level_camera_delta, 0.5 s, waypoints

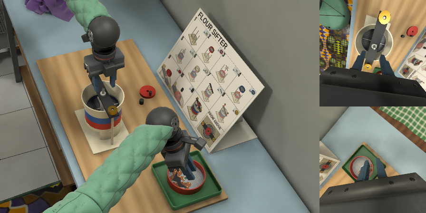R 181 1211 871, 46 88 -9, -19 0 -98, 20. L -84 1139 1131, 0 100 0, 88 0 47, 42. Base. Camera 1369, 6 73 68, 100 -7 0

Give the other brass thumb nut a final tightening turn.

R500500500 L480501545500390500500 B500500500
